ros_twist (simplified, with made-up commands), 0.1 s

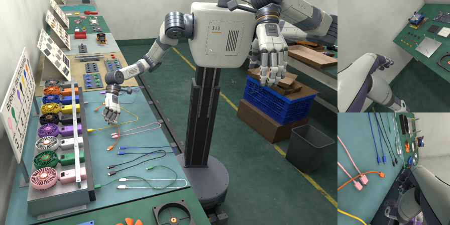R 290 -539 85, 31 -48 -82, 86 52 1, 12, tips 17 27 106, 18 65 108, 6 43 74, -10 40 66, -21 39 60. L 607 -15 498, 0 0 -100, -100 0 0, 96, tips 15 12 123, 21 -106 124, 4 -106 125, -13 -107 122, -28 -104 102. Base. Camera 1285 -321 791, -84 6 -54, 4 100 5

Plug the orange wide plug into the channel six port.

right_twist: {linear: {x: 0.122, y: 0.030, z: -0.051}, angular: {x: -0.14, y: 0.02, z: 0.42}}
right_gripper: {position: 0.013}
right_thumb: {thumb_x: 0.000, thumb_y: 0.000, thumb_z: 0.000}
right_index: {index_x: 0.000, index_y: 0.000, index_z: 0.000}
right_middle: {middle_x: 0.000, middle_y: 0.000, middle_z: 0.000}
right_ring: {ring_x: 0.000, ring_y: 0.000, ring_z: 0.000}
right_little: {little_x: 0.000, little_y: 0.000, little_z: 0.000}
left_twist: {linear: {x: 0.000, y: 0.000, z: 0.000}, angular: {x: 0.00, y: 0.00, z: 0.00}}
left_gripper: {position: 0.096}
left_thumb: {thumb_x: 0.000, thumb_y: 0.000, thumb_z: 0.000}
left_index: {index_x: 0.000, index_y: 0.000, index_z: 0.000}
left_middle: {middle_x: 0.000, middle_y: 0.000, middle_z: 0.000}
left_ring: {ring_x: 0.000, ring_y: 0.000, ring_z: 0.000}
left_little: {little_x: 0.000, little_y: 0.000, little_z: 0.000}
cmd_vel: {linear: {x: 0.000, y: 0.000}, angular: {z: 0.00}}
